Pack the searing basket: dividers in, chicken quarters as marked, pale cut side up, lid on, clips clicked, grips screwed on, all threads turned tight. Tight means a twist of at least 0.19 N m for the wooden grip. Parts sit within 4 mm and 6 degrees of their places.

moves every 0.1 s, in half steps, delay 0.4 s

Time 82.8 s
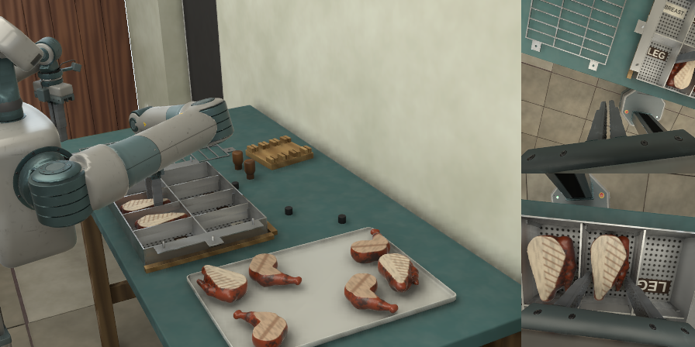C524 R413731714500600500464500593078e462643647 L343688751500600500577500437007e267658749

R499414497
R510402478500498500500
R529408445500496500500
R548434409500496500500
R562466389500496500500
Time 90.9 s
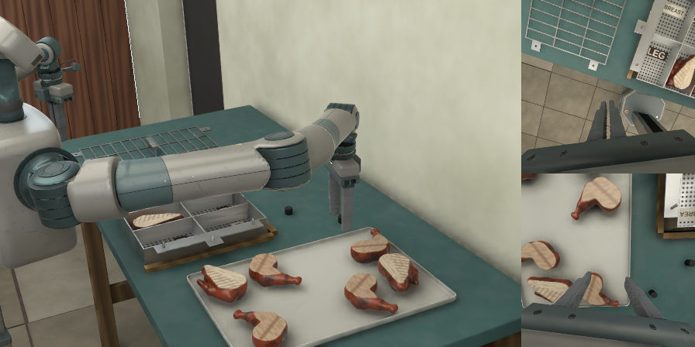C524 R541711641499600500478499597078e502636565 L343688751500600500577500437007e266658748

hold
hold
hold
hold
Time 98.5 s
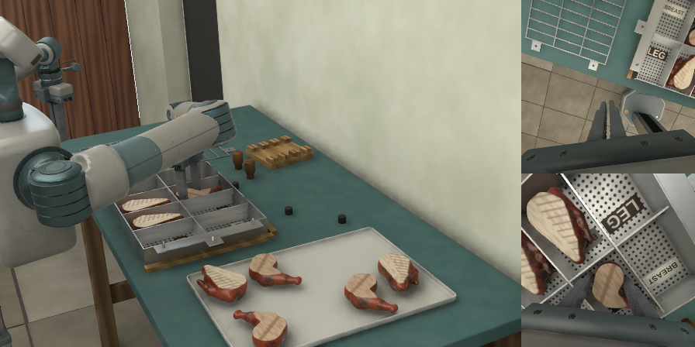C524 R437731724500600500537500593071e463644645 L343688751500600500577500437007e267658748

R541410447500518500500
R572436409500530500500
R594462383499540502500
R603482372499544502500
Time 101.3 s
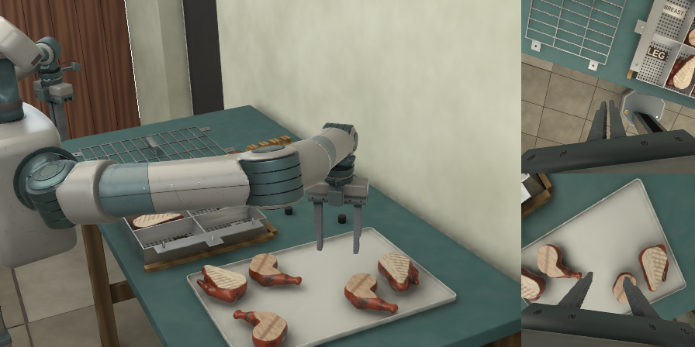C524 R537711603499600500595501470071e496630529 L343688751500600500577500437007e266658748

hold
R498504499500500500500
hold
hold
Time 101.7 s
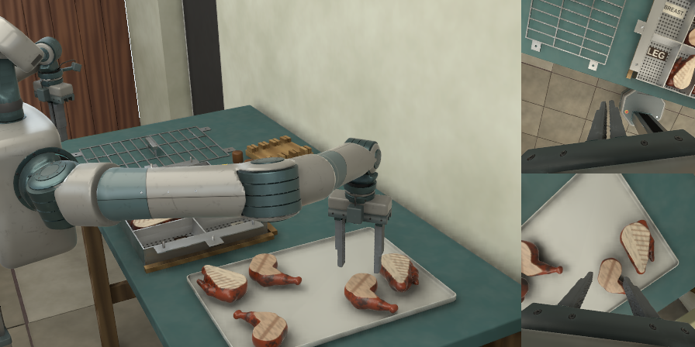C524 R544715594500600500591500460071e495632526 L343688751500600500577500437007e267658748

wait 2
R499516497500502500505
R499536497
R500558496
R501564498
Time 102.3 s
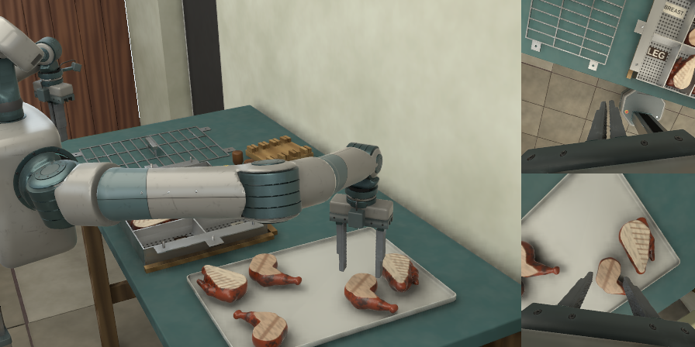C524 R544717594500600500591500459071e496632526 L343688751500600500577500437007e266658748

R499556497501502498500
R499540497
R499522497
hold
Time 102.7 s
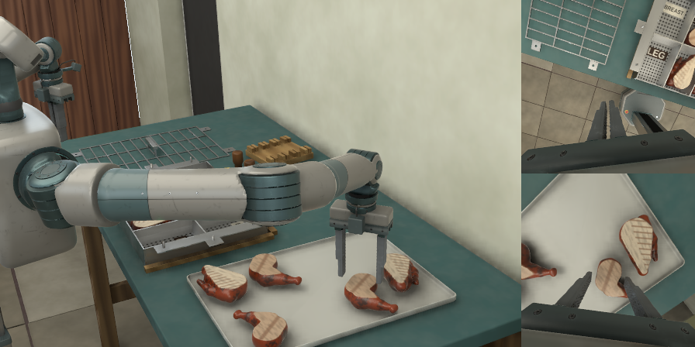C524 R544724594500600500591500458076e496636527 L343688751500600500577500437007e266658748

hold
R498498499
hold
hold
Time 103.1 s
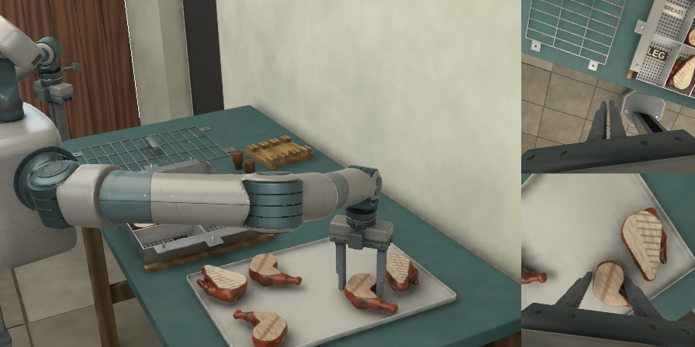C524 R544730594500600500591500458076e497638527 L343688751500600500577500437007e266658748

hold
R499498497502500501475
hold
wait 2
R498496499
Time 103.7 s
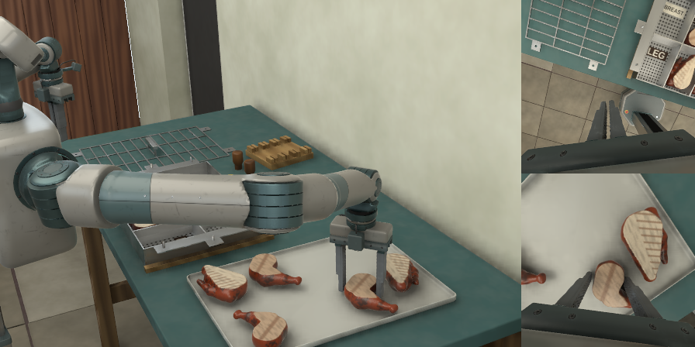C524 R544731594500600500591500458076e497639527 L343688751500600500577500437007e266658748

R498480499
R498458499500500500492
R498424499
R491400501500498500500e494452498
R463394518500486500500e491448495
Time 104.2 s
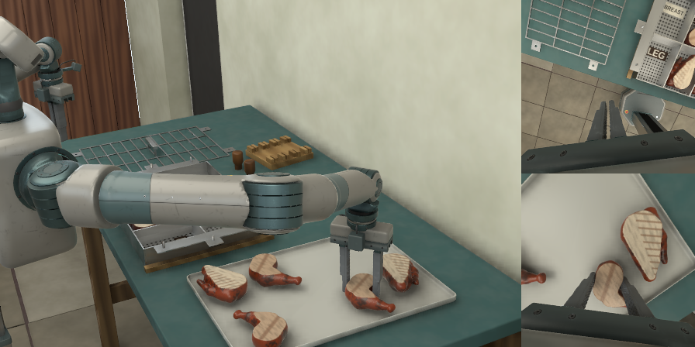C524 R544731594500600500591500458059e496639527 L343688751500600500577500437007e266658748

R427406535500472500500
R388436555497458501500
R365462565499450502500
R353484574499446502500
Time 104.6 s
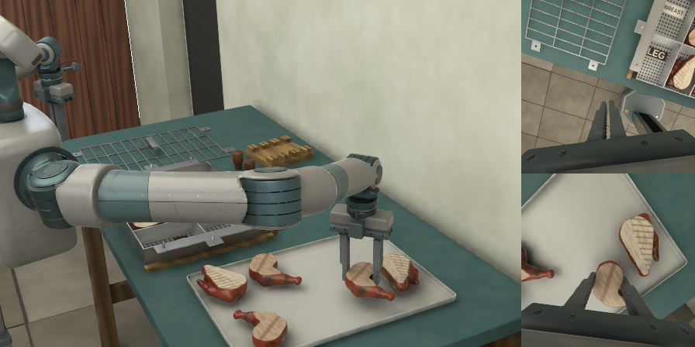C524 R544721594500600501591500458059e496635526 L343688751500600500577500437007e266658748

R352494573499444502500e509484533
R353498574499444502500e512480547
R353498574501444503500e515480559
R352498573501444503500e517484570
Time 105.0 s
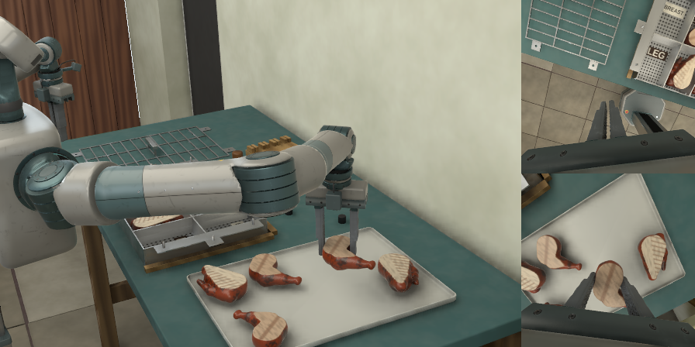C524 R529708602501600500597499477059e494628525 L343688751500600500577500437007e266658748

R352498573501444503500e518484585
R352500571501444503500e516486600
R353500574501444503500e515484610
R352500573501444503500e511486626
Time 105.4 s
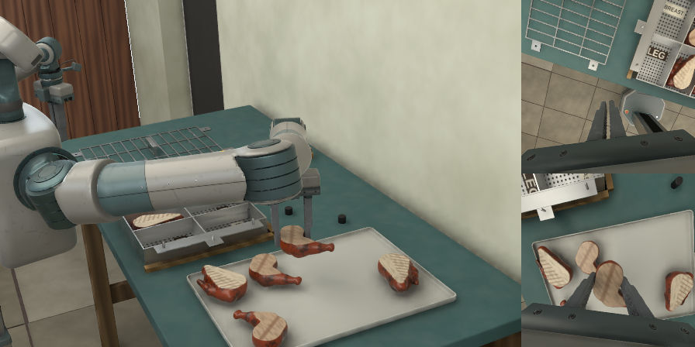C524 R501708616501600500599500514059e497624534 L343688751500600500577500437007e267658748

R352500573499446502500e507484637
R352500573501446503500e500488645
R352500573501446503500e490490654
R354500572502444501500e480492659
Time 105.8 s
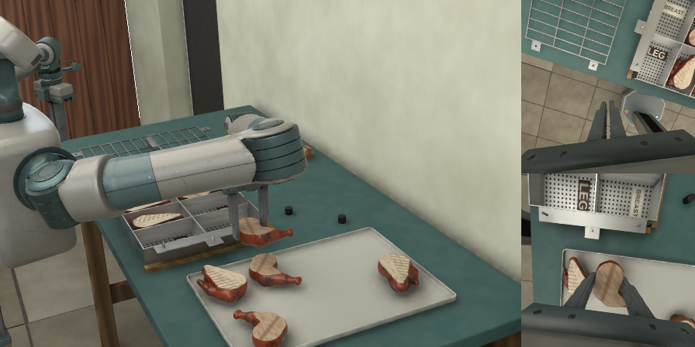C524 R480708627500600500591500541059e499622546 L343688751500600500577500437007e267658748

R355500570502444501500e467492665
R362504567502448501500e459498658
R376512559499454502500e458506642
R402526545499464502500e461520618
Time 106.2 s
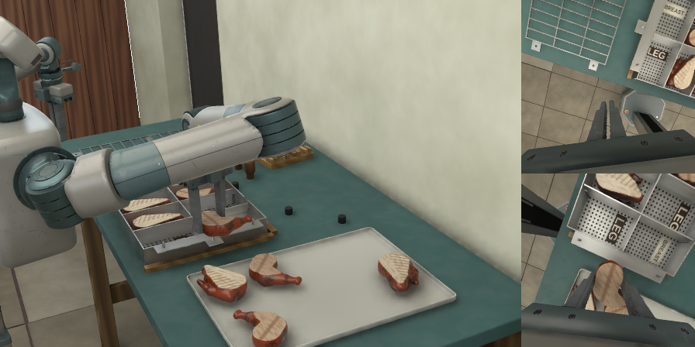C524 R455708640500600500573500568059e499619570 L343688751500600500577500437007e267658748

R428536533501474503500e469528589
R460538517502484501500
R480530508
R494518500
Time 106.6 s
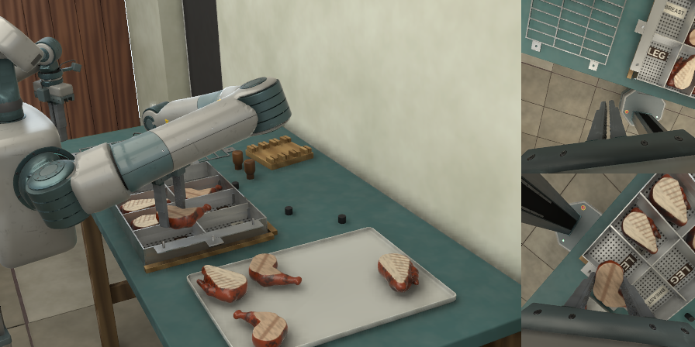C524 R432709652501600500549500587059e493617598 L343688751500600500577500437007e267658748

hold
hold
hold
R499510497
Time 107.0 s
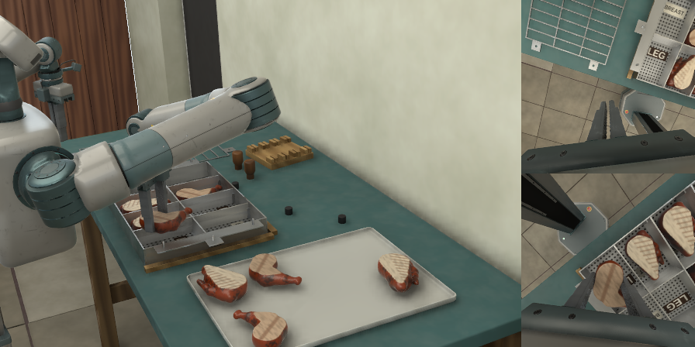C524 R422715657500600500538500593059e489622610 L343688751500600500577500437007e267658748

R499524497
R499540497
R499548497
R501550498
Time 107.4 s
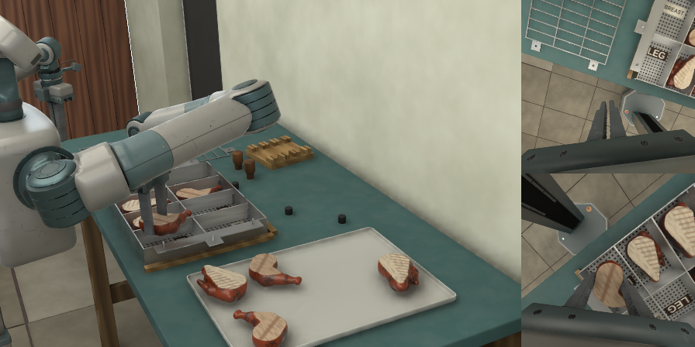C524 R422716657500600500537500593059e489623610 L343688751500600500577500437007e267658748

R499550497
R499540497
R499530497
R499516497
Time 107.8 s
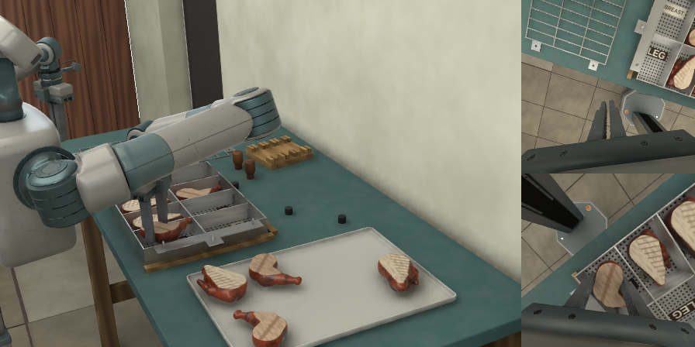C524 R422724657500600500538500593059e489629612 L343688751500600500577500437007e267658748

hold
hold
hold
R499498497500500500512
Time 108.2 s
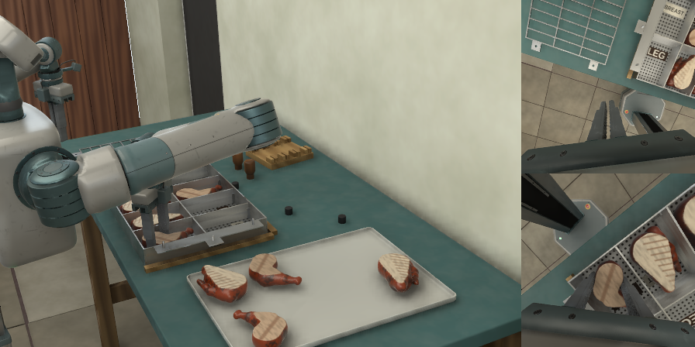C524 R422730657500600500538500593059e489634613 L343688751500600500577500437007e267658748

hold
hold
hold
R501496496
R501482496
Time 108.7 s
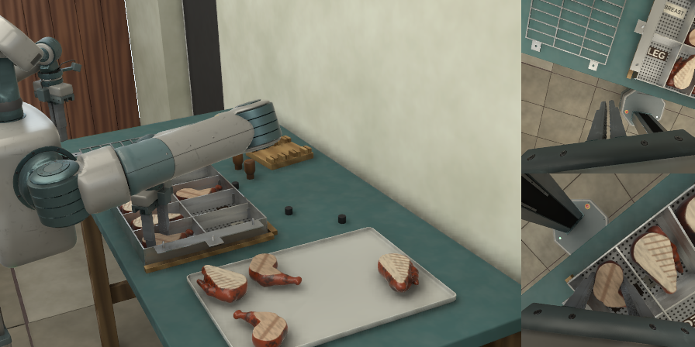C524 R422731657500600500538500593061e489634613 L343688751500600500577500437007e267658748

R501460496e498466493
R499428497e495442490
R505404493500502500500e499424474
R531404469500514500500e515428437
R563422438500530500500e533444393
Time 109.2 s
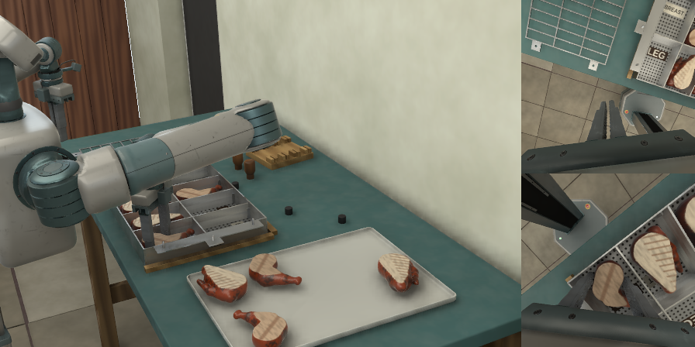C524 R422730657500600500538500593071e489634613 L343688751500600500577500437007e267658748

R595452409500544500500e548466352
R614474393500552500500e552488323
R620490389500554500500e543500313
R618496388500556500500e529508310
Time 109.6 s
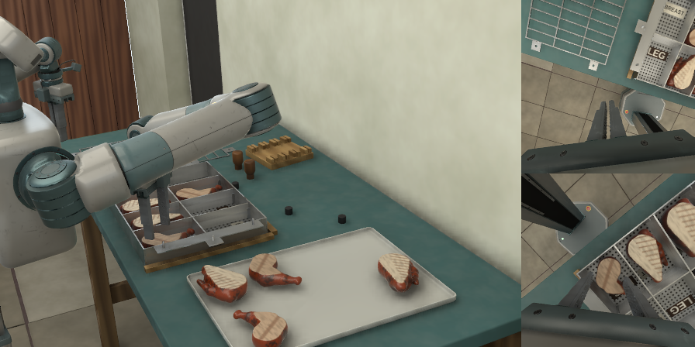C524 R423716656500600500539500592071e489623609 L343688751500600500577500437007e267658748

R612498386500556500500e512510311
R609498383498556499500
R603500376498556499500
R599500370498556499500
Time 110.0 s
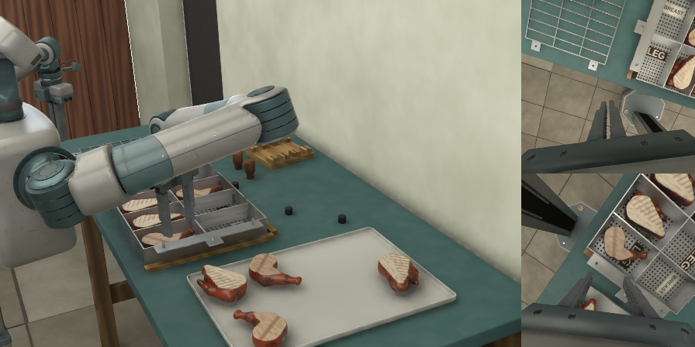C524 R441710640500600500563500577071e498619580 L343688751500600500577500437007e267658748

R592500366499556497500e457526311
R585498361499556497500
R576498358499556497500
R569498353498556499500
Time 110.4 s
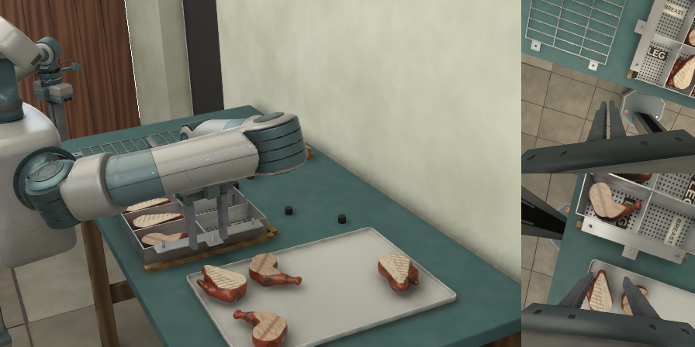C524 R462710618499600501587501549071e497623538 L343688751500600500577500437007e266658748

R564500349498556499500
R560500349498556499500
R554504358498552499500
R548510371498546499500
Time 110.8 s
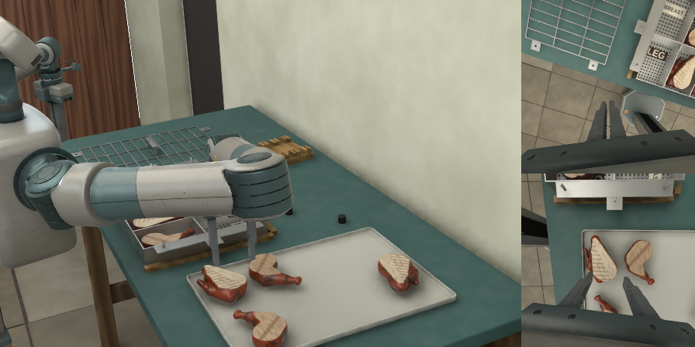C524 R477710594500600501598500518071e486630507 L343688751500600500577500437007e267658748

R539522395498536499500
R529530421496528499500
R518532451496518499500
R509526476
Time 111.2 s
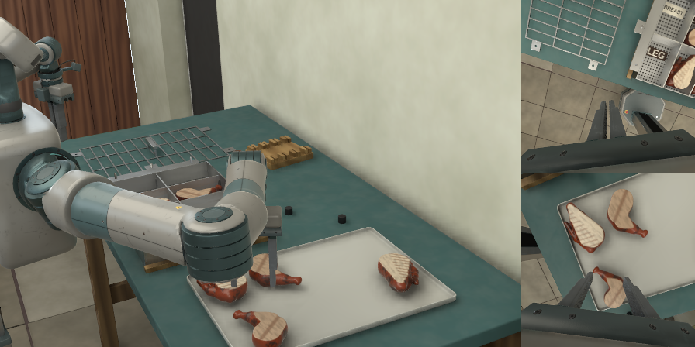C524 R486710572499600501599501489071e472638488 L343688750500600500577500437007e267658748

R503516492
hold
hold
hold
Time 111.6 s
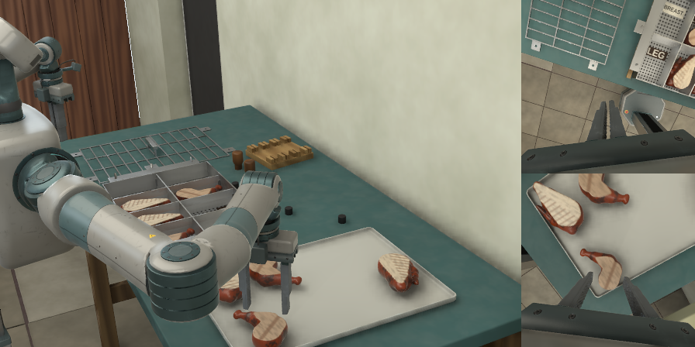C524 R491715557499600501596501471071e461645478 L343688750500600500577500437007e267658748

hold
hold
hold
hold
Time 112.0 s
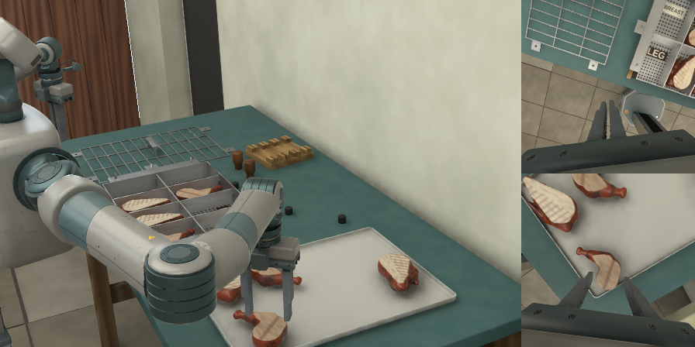C524 R492717556500600500595500469071e461645477 L343688751500600500577500437007e267658748

hold
R498518499500500500505
R498538499
R498558499
R499564497
R499556497
R499542497
R498522499
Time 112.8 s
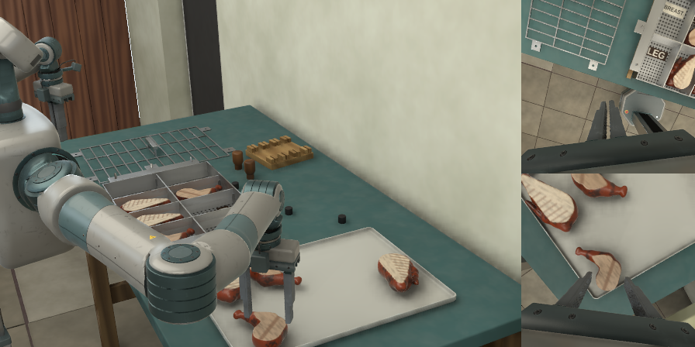C524 R492720556500600500595500470076e461646478 L343688751500600500577500437007e267658748

hold
hold
hold
R498500499501502498475
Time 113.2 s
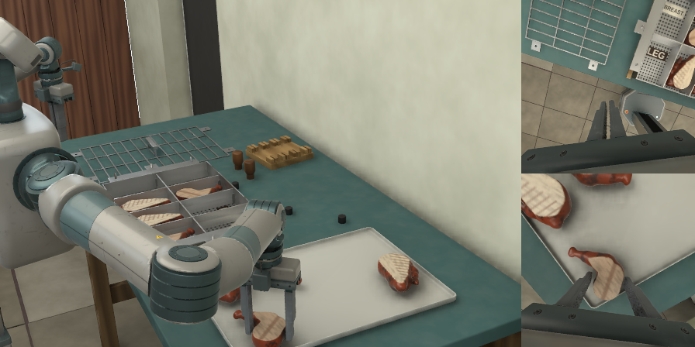C524 R492729556500600500595500470076e462647479 L343688751500600500577500437007e267658748

hold
hold
hold
R499496497
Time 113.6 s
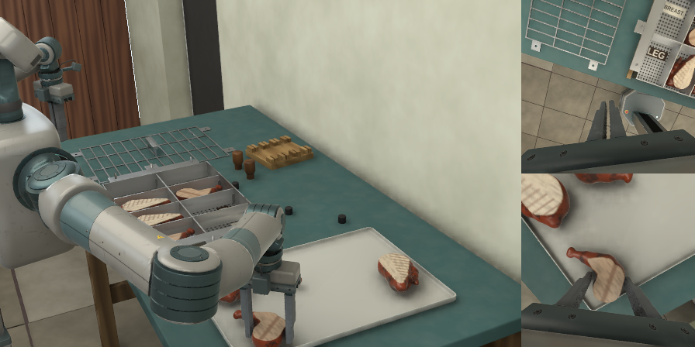C524 R492731556500600500595500470076e463647479 L343688751500600500577500437007e267658748

R499480497
R498460499
R500426500
R496402505
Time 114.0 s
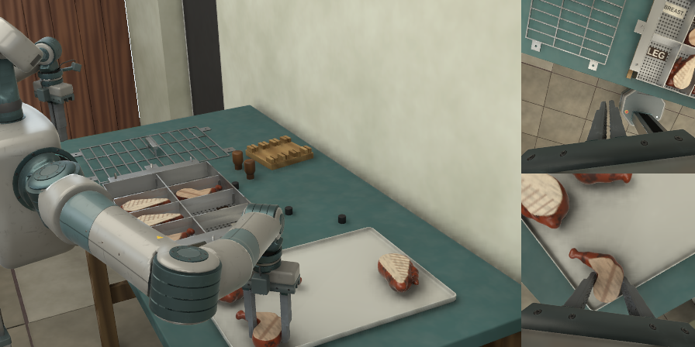C524 R492731556500600500595500469059e462647479 L343688751500600500577500437007e267658748

R489396536500512500500e525470520
R475408574499524502500e556450550
R463436617499538502500e590432584
R457462640499546502500e606424618
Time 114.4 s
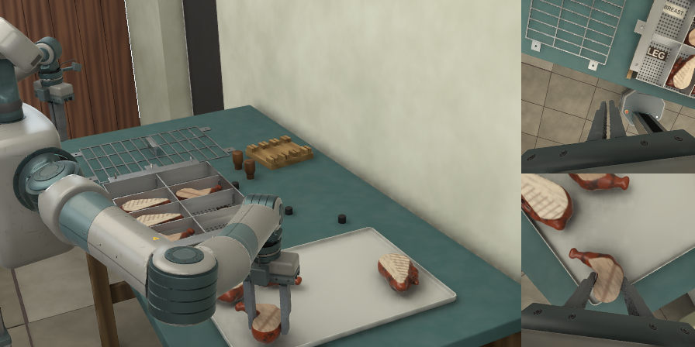C524 R492723556501600500595499469059e461646478 L343688750500600500577500437007e267658748

R453482651500550500500e608426636
R450492654502550501500e601434648
R448496651502550501500e592442662
R448498651504550501500e579448668
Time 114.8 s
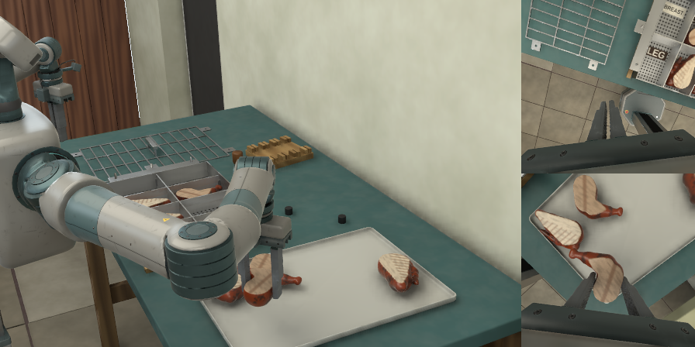C524 R488709569500600500589500455059e469640484 L343688750500600501577500437007e266657748

R450498654503550499500e569454677
R451500655503552499500e555458680
R451500655503552499500e541466684
R451500655502552501500e527472681
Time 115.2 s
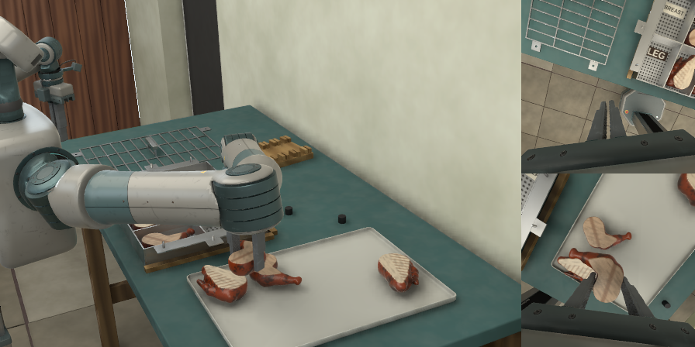C524 R480708595500600499572499431059e487627509 L343688751500600500577500437007e267658748

R450500654504550501500e514480676
R450498652504550501500
R452498653503550499500
R453498651503550499500
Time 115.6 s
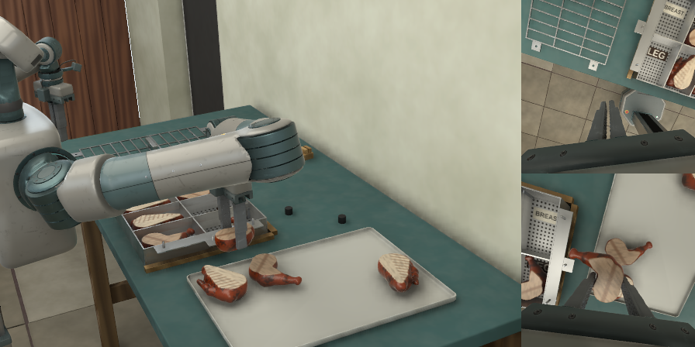C524 R472708622501600499548499412059e497619540 L343688751500600500577500437007e267658748

R452500653503550499500e470496662
R453498651503550499500e460498654
R453498651502552501500e451500650
R454498649502550501500
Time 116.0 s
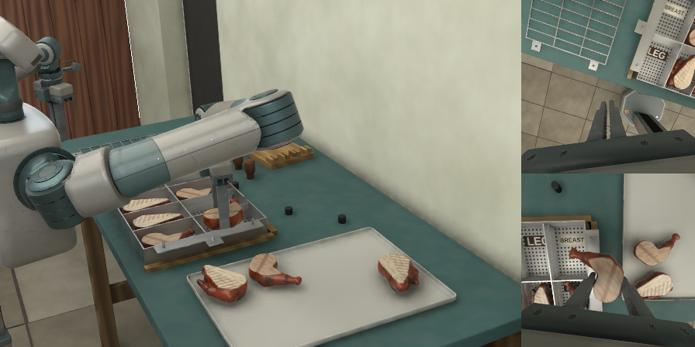C524 R464708648500600499520499402059e498616571 L343688751500600500577500437007e267658748

R456504642504548500500
R460512626504542500500
R470526600503534499500
R478536571503524499500
